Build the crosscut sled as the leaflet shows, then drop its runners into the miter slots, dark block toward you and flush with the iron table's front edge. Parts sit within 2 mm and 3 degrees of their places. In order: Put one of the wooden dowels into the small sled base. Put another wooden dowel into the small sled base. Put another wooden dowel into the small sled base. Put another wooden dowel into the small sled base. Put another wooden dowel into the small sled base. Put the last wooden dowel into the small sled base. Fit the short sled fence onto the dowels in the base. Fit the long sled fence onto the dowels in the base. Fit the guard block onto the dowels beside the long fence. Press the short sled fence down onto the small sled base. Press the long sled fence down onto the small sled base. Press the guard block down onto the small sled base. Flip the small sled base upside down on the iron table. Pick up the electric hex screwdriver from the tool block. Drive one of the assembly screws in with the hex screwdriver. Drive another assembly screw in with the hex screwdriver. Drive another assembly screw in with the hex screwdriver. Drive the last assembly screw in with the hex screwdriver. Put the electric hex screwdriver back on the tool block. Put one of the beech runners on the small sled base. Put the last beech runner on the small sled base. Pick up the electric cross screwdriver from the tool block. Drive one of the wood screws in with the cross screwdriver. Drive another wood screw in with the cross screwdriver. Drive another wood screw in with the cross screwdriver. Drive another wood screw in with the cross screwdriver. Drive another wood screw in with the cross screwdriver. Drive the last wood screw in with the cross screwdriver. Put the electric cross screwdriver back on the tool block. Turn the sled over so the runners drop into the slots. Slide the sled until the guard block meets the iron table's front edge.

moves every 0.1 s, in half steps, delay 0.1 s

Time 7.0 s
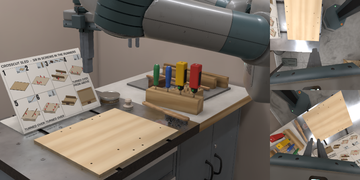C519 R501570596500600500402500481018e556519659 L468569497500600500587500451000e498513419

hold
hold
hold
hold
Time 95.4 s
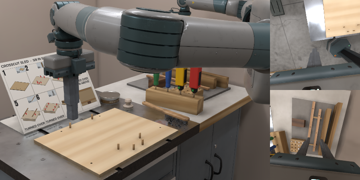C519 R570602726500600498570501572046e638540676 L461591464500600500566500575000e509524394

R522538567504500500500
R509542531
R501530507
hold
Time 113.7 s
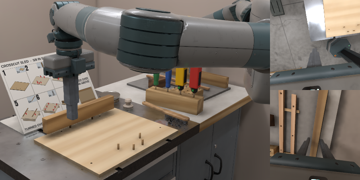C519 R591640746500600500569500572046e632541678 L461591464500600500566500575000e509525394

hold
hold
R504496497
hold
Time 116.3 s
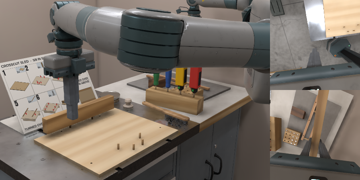C519 R580598720500600501550499586029e651532673 L461591464500600500566500575000e509525394

R446422363497472501500e495504502
R444444353497466501500e484502505
R440468344497464501500e475508510
R439484342498466499500
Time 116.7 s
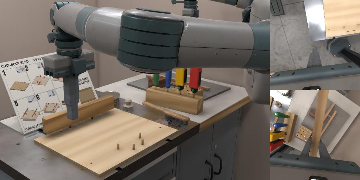C519 R571585697500600501534499594029e652532672 L461591464500600500566500575000e509525394

R436494338498468499500
R438498339498470499500
R436496338497470501500
R438496339497470501500
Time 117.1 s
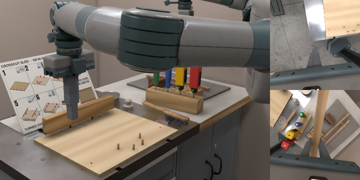C519 R560584670500600502517498599029e645534675 L461591464500600500566500575000e509524394

R437496336496468500500
R438498339496468500500
R438496339496468500500
R438496339498468499500e332522500 Le498500504
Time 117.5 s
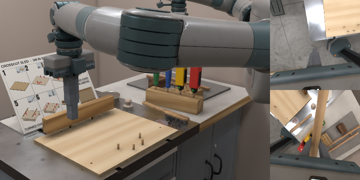C519 R549584644500600501499499600029e627536678 L461591464500600500566500575000e509524394

R439496337498470499500e318518489
R443496346498470499500e318512475
R460496388
R481496439497488501500
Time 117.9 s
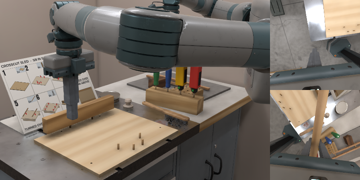C519 R539584618500600501481499598029e598540677 L461591464500600500566500575000e509524394

hold
hold
R504496497
R497496487500498500500
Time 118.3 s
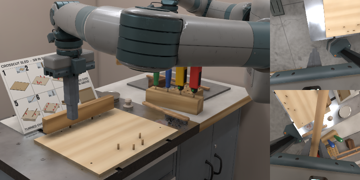C519 R538584613500600500479500598029e590540676 L461591464500600500566500575000e509524393

R477496444501490498500
R457496393500480500500e368502456
R443496355500470500500e328484433
R440500344500466500500e330476419 Le498500504
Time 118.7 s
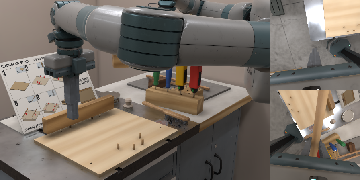C519 R533585603500600500472500596029e580541672 L461591464500600500566501575000e509524394

R446510354500468500500e352466416
R454526369499472502500e374484416 Le498502504
R460544388499476502500e396504423
R464558399497480501500
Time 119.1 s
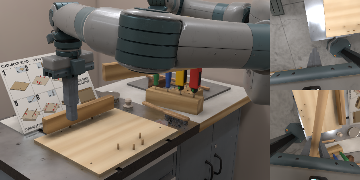C519 R523588578500600501454499589029e553536658 L461592464500600500566500575000e509524394

R467574410497480501500
R467582414497480501500
R468584417499478502500
R470584418500478500500
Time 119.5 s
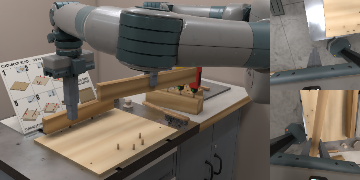C519 R517601562500600500444500583029e538543645 L461591464500600500566500575000e509524394

R469584419500478500500
R469586419500478500500
R469586419499478502500
R471584420499480502500
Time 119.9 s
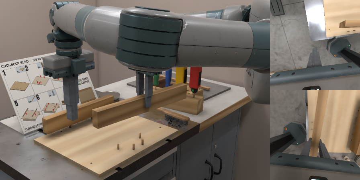C519 R511617547501600500433500574029e529553632 L461591464500600500566500575000e509523394

R474578431499482502500
R480570445499486502500
R488556470499490502500
R497542487
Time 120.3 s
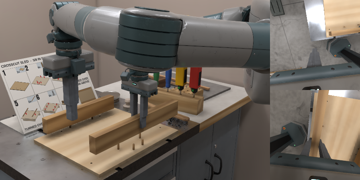C519 R506631535500600500425500566029e523563619 L461592464500600500566500575000e509523394

R502524501
hold
hold
R502496501
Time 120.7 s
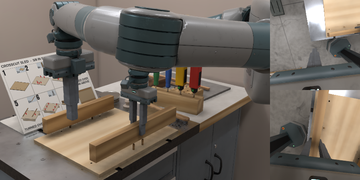C519 R506636535500600500424500565029e523566618 L461591464500600500566500575000e509523394

hold
hold
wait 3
R504494504e499494502
R506496505e500494504
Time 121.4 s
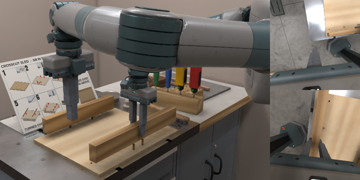C519 R506636535500600500424500565029e523567618 L461591464500600500566500575000e509524393

Re501498503
hold
hold
R502494501
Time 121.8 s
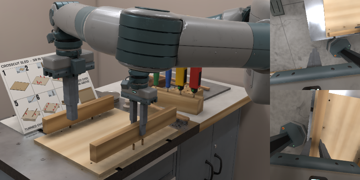C519 R506636535500600500424500565029e524566618 L461591464500600500566500575000e509524393

hold
R497494505
R485496517
R470496528
R460496536
R462496535500502500500
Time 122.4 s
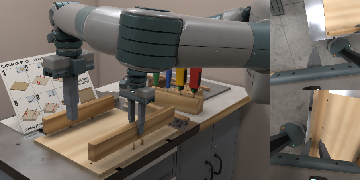C519 R504636537500600500424500565029e524566620 L461591464500600500566500575000e509524394

R474496525
hold
R499500502
R503506499
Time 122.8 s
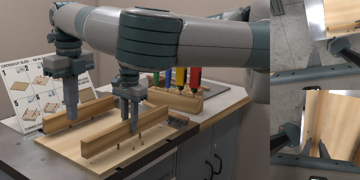C519 R498636542500600500425500566029e525565622 L461591464500600500566500575000e509524394

R504512500
R504514502
R504512502
R504512502
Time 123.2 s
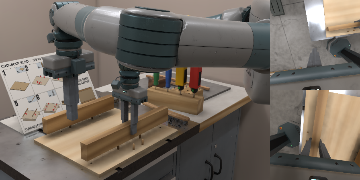C519 R498639541500600500425500566029e525566622 L461591464500600500566500575000e509524393

R504510502
R504512502
hold
hold
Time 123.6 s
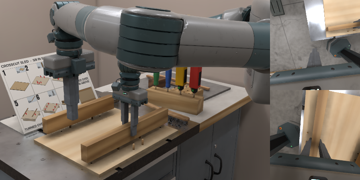C519 R498640541500600500425500566029e526567622 L461591464500600500566500575000e509524394

hold
R504504502
R504502502500500500521
hold
hold
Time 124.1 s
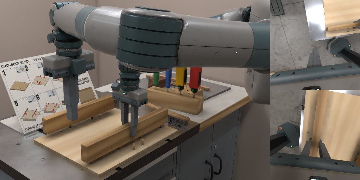C519 R498640542500600500425500566045e526567622 L461592464500600500566500575000e509524394

hold
R504492502
R502474501
R502454501
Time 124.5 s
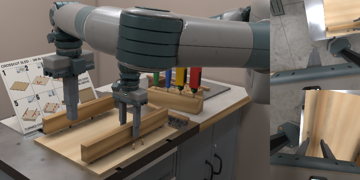C519 R498640542500600500425500566050e526567622 L461591464500600500566500575000e509524394

R502438501e490460502
R504434502500500500540
R504432506500502500540
R507432517500506500540
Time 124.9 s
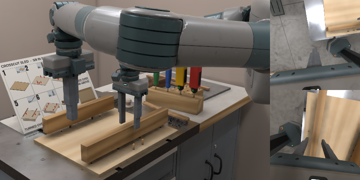C519 R498630542500600500425500566075e525562622 L461591464500600500566500575000e509523394

R512418547500516500522
R519402581500526500500
R526392605500534500500
R529392615499534497500
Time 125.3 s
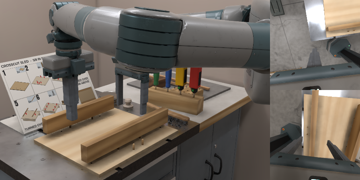C519 R500616550499600500432499573112e527554629 L461592464500600500566500575000e509524394

R532404624499532497500
R532420632501532498500
R535446641501538498500e600462600
R535468643501544498500
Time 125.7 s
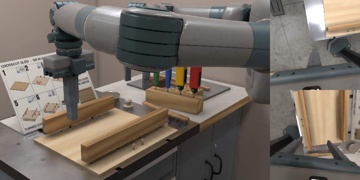C519 R505600572500600499448500585112e539544646 L461591464500600500566500575000e509524394

R537486649501546498500
R537494653501544498500
R538498656503540499500
R538500656502538501500
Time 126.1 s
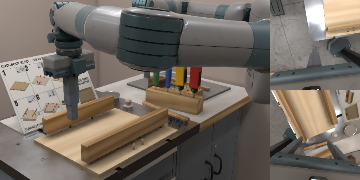C519 R511597598500600499472501596112e560541663 L461591464500600500566500575000e509524394

R539500654502538501500
R539498654500538500500
R537498653501538498500
R536498655503538499500
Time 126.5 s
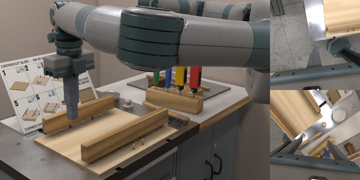C519 R517597625500600499495501600112e583541674 L461591464500600500566500575000e509524394

R536498655503538499500
R537498653502538501500
R538498651502540501500
R537500649502542501500
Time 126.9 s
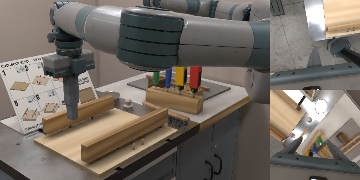C519 R523597652500600499518501598112e602541678 L461591464500600500566500575000e509524394

R536508646503544499500
R535520643503542499500
R535542641503536499500
R533560635502532501500
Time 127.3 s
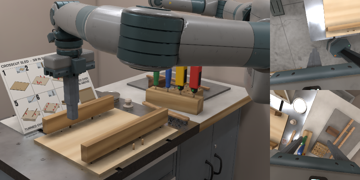C519 R529600678500600499543501590112e613540679 L461591464500600500566500575000e509524394

R533576631502532501500
R530582623502534501500
R526582605504530502500
R519578579504524500500e484510501
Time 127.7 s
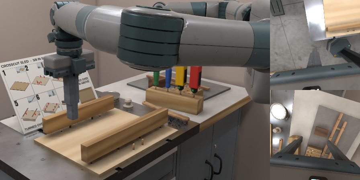C519 R534613701500600498560501580112e617541679 L461591464500600500566500575000e509524394

R510568543e482508500 Le496510504
R503554517502506501500
R500532500
hold
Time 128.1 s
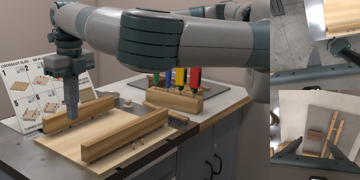C519 R536624709500600499566500575112e615543679 L461591464500600500566500575000e509525394

hold
hold
hold
hold
hold
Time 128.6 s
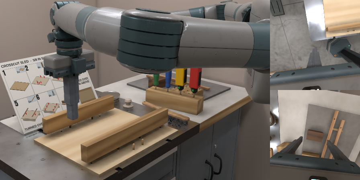C519 R536625709500600499566500575112e615543679 L461591464500600500566500575000e509525394

R500498496
R499496493
hold
hold
hold
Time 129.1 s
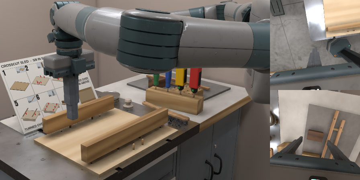C519 R536625708500600500566500575112e615543679 L461591464500600500566500575000e509525394

R501500498
R497518501500506500500
R495538502500510500500
R495550502
R500550500
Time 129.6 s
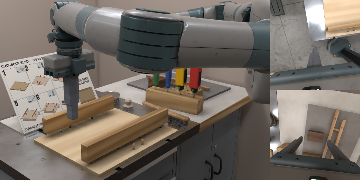C519 R535628709500600499568501573112e614544679 L461591464500600500566500575000e509525394

R501548498
R502548496502500501500
R502550496
R503548499
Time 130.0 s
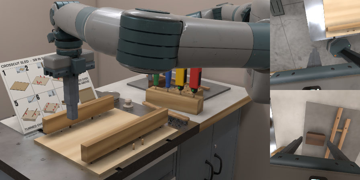C519 R535637709500600499569500572112e611546678 L461591464500600500566500575000e509525394

R503532499
R501516498
hold
hold
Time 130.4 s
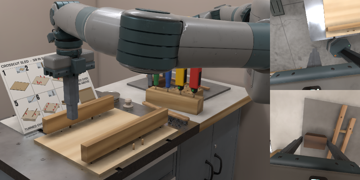C519 R535644709500600500569500572112e610548678 L461591464500600500566500575000e509525394

hold
R502496496500500500482
hold
hold
hold
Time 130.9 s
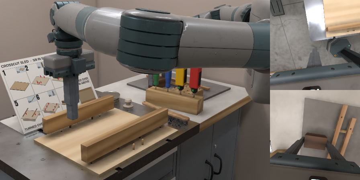C519 R535644709500600500569500572094e610548678 L461591464500600500566500575000e509525394

R503496499500500500460
R503496499500500500460
R503496499500500500490
R501496498500500500490
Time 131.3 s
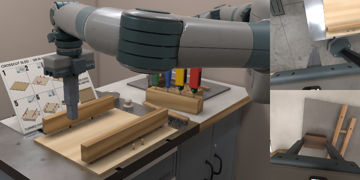C519 R535644709500600500569500572089e610549678 L461591464500600500566500575000e509525394

R501496498502500501490
hold
hold
R502496496500500500500
hold
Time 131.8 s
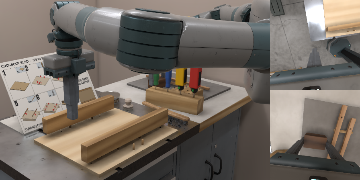C519 R535644709500600500569500572089e610548678 L461591464500600500566500575000e509525394

hold
R501472498
R501448498
R501428498
R503424495
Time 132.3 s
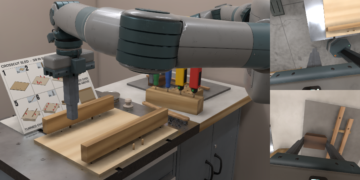C519 R535640709500600500569500572089e611548678 L461591464500600500566500575000e509525394

R502424492
R502424483
R496408455
R494390428
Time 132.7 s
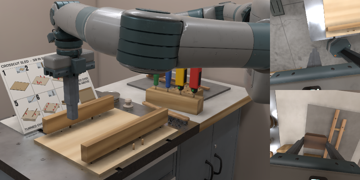C519 R534627707500600500569500572089e614544679 L461591464500600500566500575000e509525394

R490374408
R490370399
R490374394498498499500
R490382387
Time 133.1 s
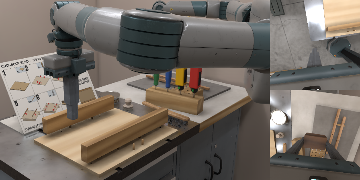C519 R533606692499600501569500572089e618541679 L461591464500600500566500575000e509525394

R487402375
R485426360e462488499 Le498500504
R483456346498498499500e453490499
R483476339
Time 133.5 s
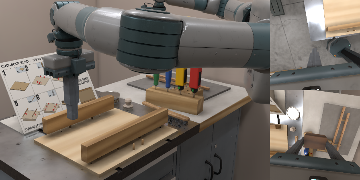C519 R530591671499600501569500572089e615539679 L461591464500600500566500575000e509525394

R483490334
R483496334
R483498334
R483498334498498499500e394498480
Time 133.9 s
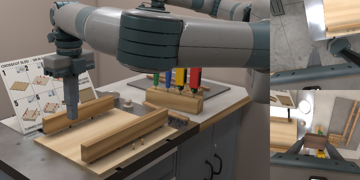C519 R527589644500600501568499573089e605538678 L461591464500600500566500575000e509524394

R483498334e383496475
R483498333e373494467
R483500333e363494456
R481498334
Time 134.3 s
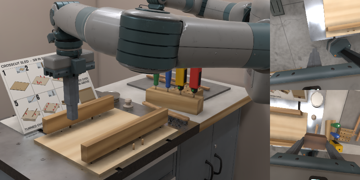C519 R524589616500600501568499573089e586538674 L461591464500600500566500575000e509525394

R483498334498498499500
R484498335
R484502335497498501500
R485508338497498501500e362496397
